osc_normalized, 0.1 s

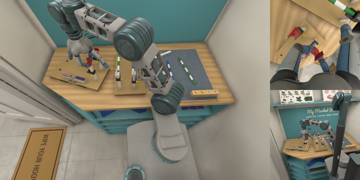R 472 388 190, 0 0 -100, -94 33 0, 17, tips 0 -18 158, 107 0 151, 0 18 158, -107 0 150. Base. Camera 7 160 673, 50 -3 -87, -5 -100 0

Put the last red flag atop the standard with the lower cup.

[-0.001, -0.005, -0.009, 0.000, 0.000, 0.000, 0.98, 0.000, 0.000, 0.000, 0.000, 0.000, 0.000, 0.000, 0.000, 0.000, 0.000, 0.000, 0.000, 0.000, 0.000, 0.000]
